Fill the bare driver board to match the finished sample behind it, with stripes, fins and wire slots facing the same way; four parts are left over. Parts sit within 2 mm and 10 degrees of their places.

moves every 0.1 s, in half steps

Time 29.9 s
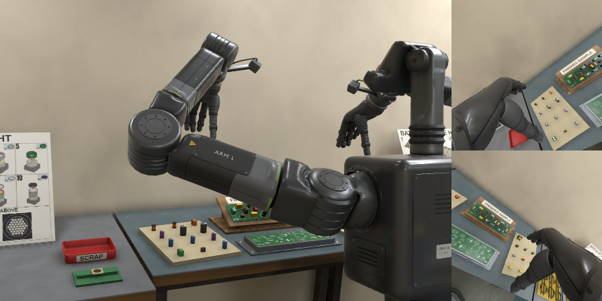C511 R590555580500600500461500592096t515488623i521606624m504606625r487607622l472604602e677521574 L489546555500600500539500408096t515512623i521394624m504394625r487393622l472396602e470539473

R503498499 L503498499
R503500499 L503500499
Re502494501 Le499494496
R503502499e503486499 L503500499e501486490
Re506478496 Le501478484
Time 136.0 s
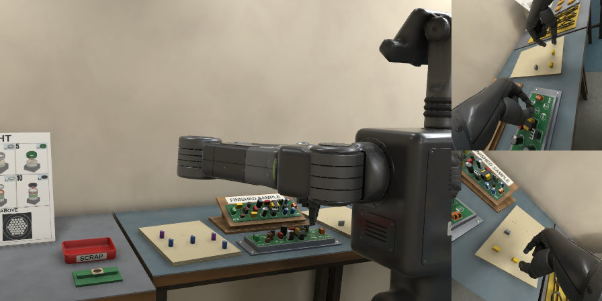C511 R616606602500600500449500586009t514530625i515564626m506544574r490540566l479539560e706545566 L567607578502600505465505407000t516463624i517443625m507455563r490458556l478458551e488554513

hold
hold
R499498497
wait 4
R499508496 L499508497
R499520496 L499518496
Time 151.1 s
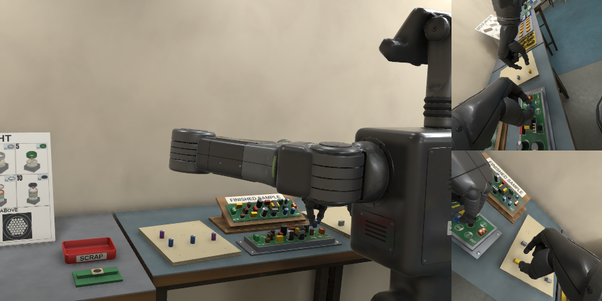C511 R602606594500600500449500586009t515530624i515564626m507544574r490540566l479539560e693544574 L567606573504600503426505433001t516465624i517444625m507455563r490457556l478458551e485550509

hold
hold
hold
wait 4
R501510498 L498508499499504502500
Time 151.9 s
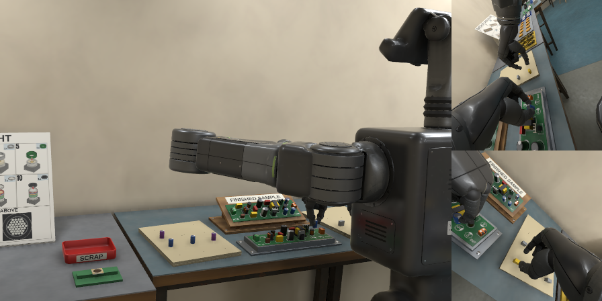C511 R602606594500600500449500586009t515530624i515564626m507544574r490540566l479539560e693544574 L567606573504600503426505433001t517465624i517444625m507455563r490457556l478458551e485550509

R499522496 L498518499499508504500
R499532496 L501524498498508506500e507502511
R499534497 L501522498499506504500
R501532498 L501516498
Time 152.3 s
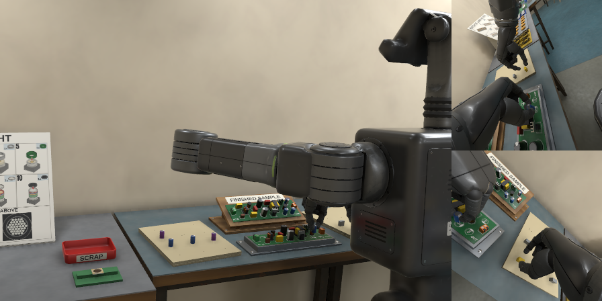C511 R602612594500600500449500586009t515530624i515564626m507544574r490540566l479539560e692547575 L567610573501600502423502436001t517465624i517444625m507455563r490457556l478458551e486550511

R501526496 L500512500
R499516496 L500508500
R499510497 L500506500
L499504497
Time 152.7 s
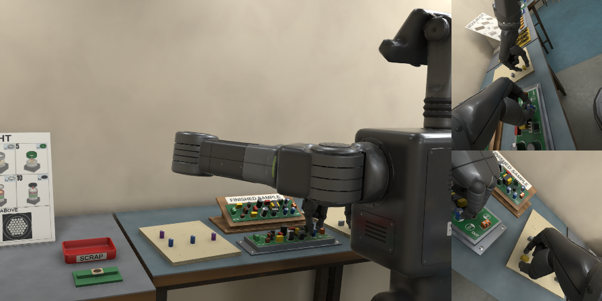C511 R602616593500600500449500586009t515530624i515564626m507544574r490540566l479539560e692549575 L567612573501600501423502437001t517465624i517444625m507455563r490457556l478458551e486552511

L499504497
hold
hold
hold
L501500498
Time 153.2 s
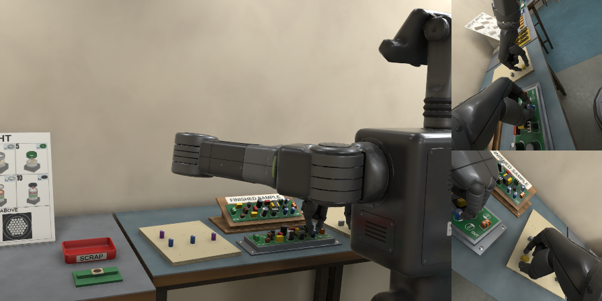C511 R602616594500600500449500586009t515530624i515564626m507544574r490540566l479539560e692549575 L567613573501600501423502437001t517465624i517444625m507455563r490457556l478458551e486552511

L501502498
hold
hold
Rt500503500i500496500 L499500497t502488496i501511496
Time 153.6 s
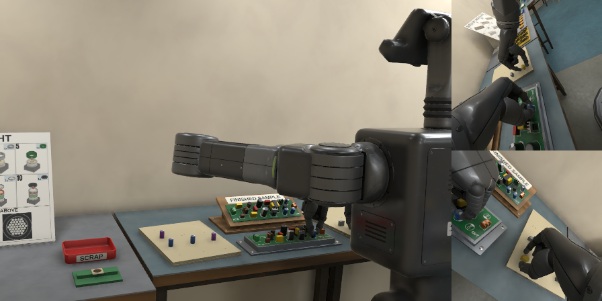C511 R602616594500600500449500586009t515530624i515564626m507544574r490540566l479539560e692549575 L567613573501600501423502437001t517465624i517444625m507455563r490457556l478458551e486552511

Rt500505500i501494500 Lt500496499i500504499
Rt500505500i501493500 Lt500501500i500499500
Rt500504500i501493500 Lt500501500i500499500
Rt500504500i501494500 Lt500502500i500498500
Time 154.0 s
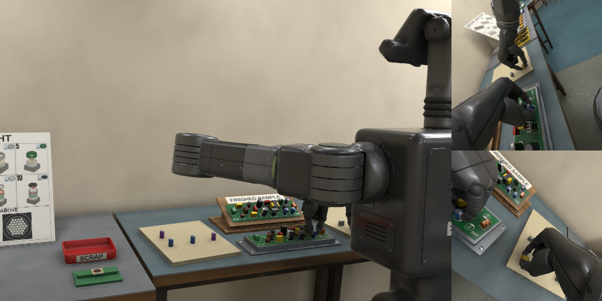C511 R602616594500600500449500586001t515535624i516557626m507544574r490540566l479539560e692549575 L567613573501600501423502437004t517467624i517442626m507455563r490457556l478458551e486552511

Rt500502500i500497499 Lt500502500i500498500
Rt501506498i501492497m500500499l500500499 Lt500504500i500496500
Rt501513495i502487494m500500497r500500497l500500498 Lt500503500i499496500m500500502r500501502l500501501
Rt502518493i503482492l501500497 Lt499501500i499496500m500501506r500501504l501502503
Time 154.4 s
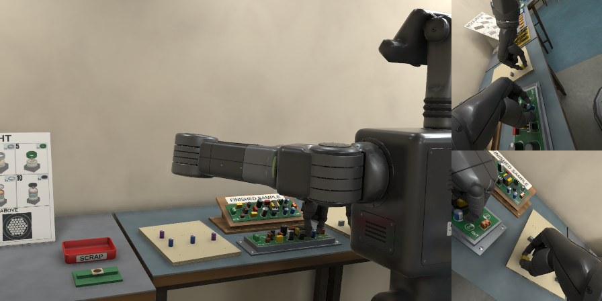C511 R602616594500600500449500586000t515536624i516555625m507544572r490540564l479539558e692549575 L567614573501600501423502437009t516471624i516438626m507455564r490458557l478459552e486552511

Rt502517494i503483493m500500497r500500497 Li499498500m500502507l501502505
Rm500500497r500500497l501501497 Li499499500m500500505r500501506
R501494498m500500497 L501492498m499499504
R501488498m500500497r500500497l500500498 L501484498m499499503r500501505l500500502
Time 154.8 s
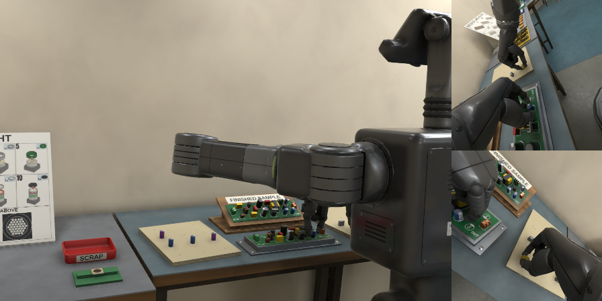C511 R602616594500600500449500586000t515536624i516555626m507544569r490540561l479540555e692549575 L567613573501600501423502437009t516470624i515436626m506456571r490459563l479461556e486552511

R501476498m500500497r500500497l500500498e503484499 L501470498r500500502
R499466497e504478499 L499458497m500500502r500500502l500500502
R499464497m500500497r500501498l500501498e504476499 L499456497
R499470496e504484499 L499464497l500500502
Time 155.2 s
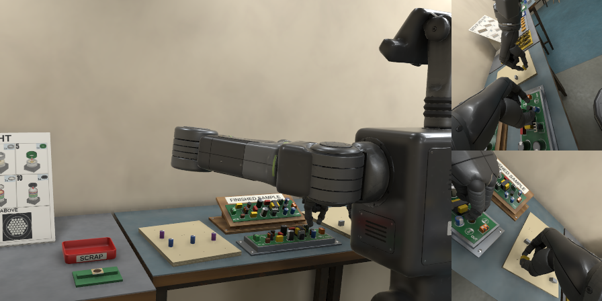C511 R602610593500600500449500586000t515536624i516554625m507544565r490541558l479540553e692546575 L567606573501600502423502437009t516470624i515436626m506456574r490460566l478461558e486549511

R501480498m500500497r500501498l500501498 L501478498
Ll501500501
hold
Rm500501499r499502499l500501499
hold
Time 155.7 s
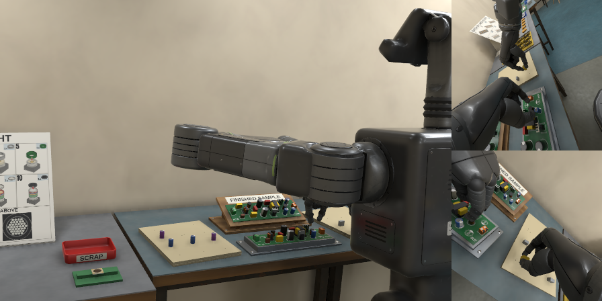C511 R602609594500600500449500586000t515536624i516554625m507545563r490542556l478541551e692545575 L567604573501600501423502437009t516470624i515436626m506456574r490460566l479461560e486547511

R493494496 L489494494500502500500t499502500i499498500
R480484491500502500500 L470488490
R456472481500504500500 L437482481500504500500i500499500
R430464471502506501500 L404482473500504500500
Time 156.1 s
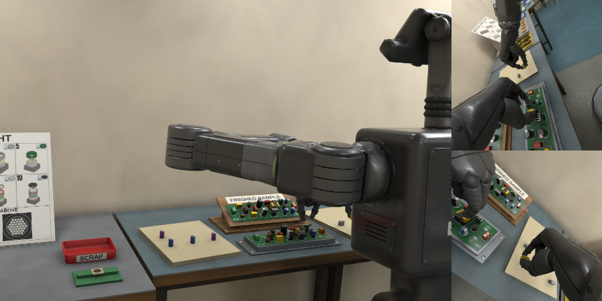C511 R596605592500600500451500587000t515536624i516554625m507545563r490543556l478542551e688544577 L559602571501600501421502438012t515472624i515435626m506456574r490460566l479461560e483547506

R409466464502506501500 L379484465500506500500e449498410
R399472461502506501500 L368486461500508500500e454498403
R396478458502506501500 L361490461499508502500
R394482457502508501500e368488518 L361494461497508501500
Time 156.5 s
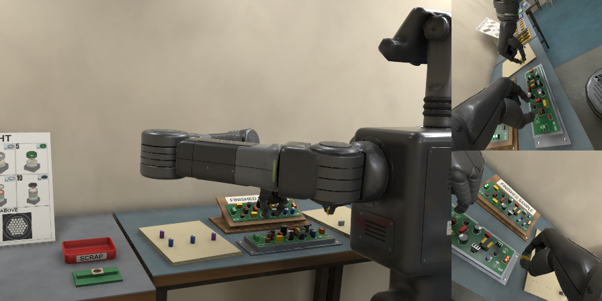C511 R576600585500600501454499589000t515536624i516554625m507545563r490543556l478542551e667542583 L533600564501600501419501442012t515472624i515435626m506456574r490460566l479461560e473547488

R396488458502508501500e369492508 L363498462497508501500
R395492460502508501500e370496498 L363500462497508501500
R395496460502508501500e375502489 L361500461499508502500
R396502458502508501500e378508479 L365504462499506502500
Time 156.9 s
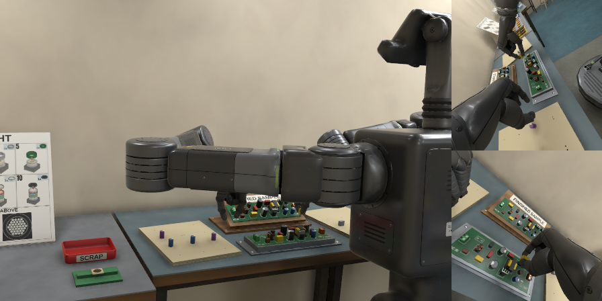C511 R555600577500600502460498591000t515536624i516554625m507545563r490543556l478542551e641541584 L505600557501600501416501446012t515472624i515435626m506456574r490460566l479461560e469549472

R398508458502506501500e383510470 L367506463499506502500
R402514460502506501500e390514464 L369510464499508502500
R414520466502506501500 L383514466499508502500
R425524471501506503500e421540464 L398516471499506502500
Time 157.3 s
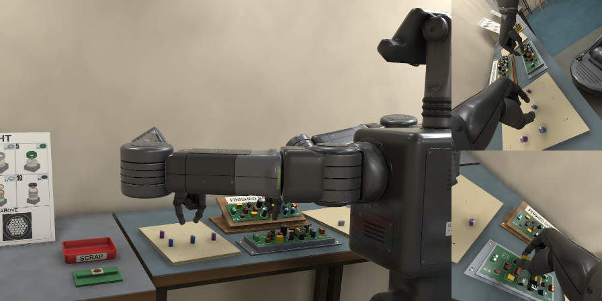C511 R536603570501600503464497593000t515536624i516554625m507545563r490543556l478542551e619543577 L480603550501600501413501450012t515472624i515435626m506456574r490460566l479461560e468550466

R447522481501504503500e446550472 L427514478
R471518486e468546481 L456510488499502502500
R490510492e484528491 L481506494
Re491512495
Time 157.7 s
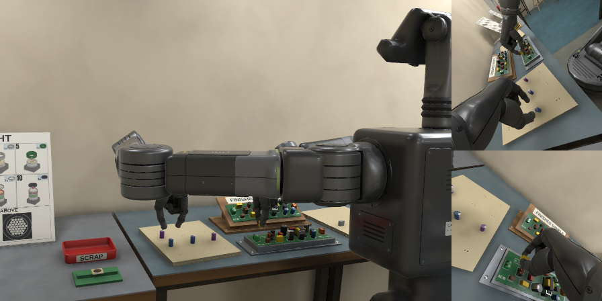C511 R530607568500600504465497594000t515536624i516554625m507545563r490543556l478542551e612551574 L471605548500600501413500451012t515472624i515435626m506456574r490460566l479461560e468551466

hold
R503498499500502500500
hold
hold
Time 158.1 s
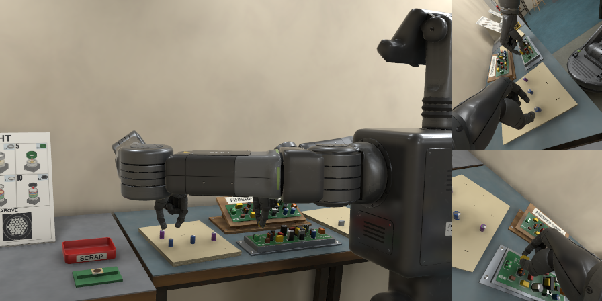C511 R530607568500600503466497594000t515536624i516554625m507545563r490543556l478542551e612552573 L471605548500600500413500451012t515472624i515435626m506456574r490460566l479461560e468551466

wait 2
R504496501t503517494 L504496499
R506496502 L506496500
hold
R504498499
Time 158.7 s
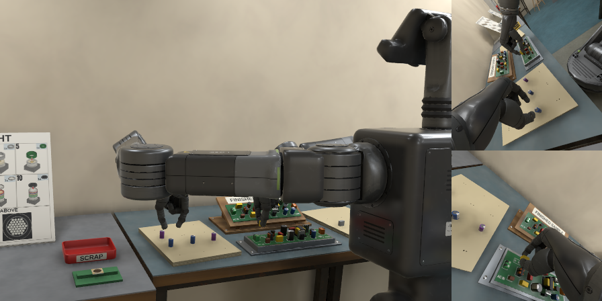C511 R530607568500600504466497594000t515536624i516554625m507545563r490543556l478542551e612552574 L471605548500600500413500451012t515472624i515435626m506456574r490460566l479461560e468551466

hold
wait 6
R503508499 L503508499
R503518499e499526496 L503520499
R501524498e501538496 L503530499
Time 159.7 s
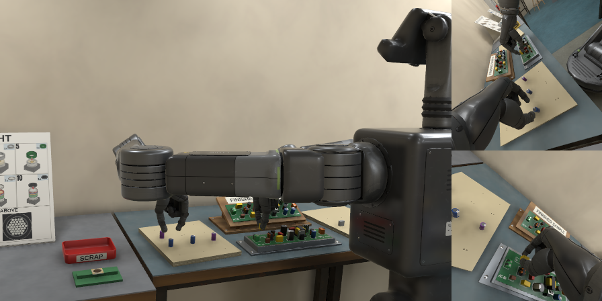C511 R530609568500600503466497594000t515536624i516554626m507545563r490543556l478542551e612554573 L471608548500600500413500451012t515472624i515435626m506456574r490460566l479461560e469552466

R503522499e501536496 L502532501
R503516499501498503500e501530496 L503532499
R503510499e501526496 L503524499
R502506501e501524496 L503516499
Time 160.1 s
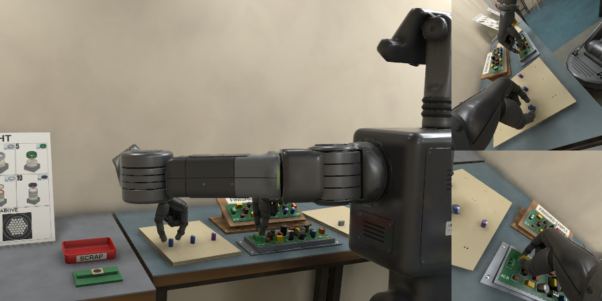C511 R530612568499600504465496594000t515536624i516554626m507545563r490543556l478542551e613560573 L471614548500600500413500451012t515472624i515435626m506456574r490460566l479461560e469553467

R504506501e499522496 L503510499
R504504501500502500500
R504504499
R503502499
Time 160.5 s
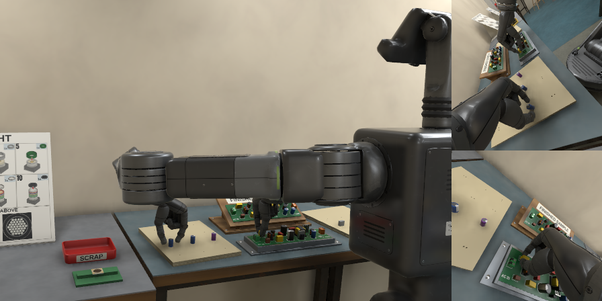C511 R530614568499600504466496594000t515536624i516554626m507545563r490543556l478542551e613563573 L471615548500600500413500451012t515472624i515435626m506456574r490460566l479461560e469554467

hold
hold
hold
R503500499
R503502499
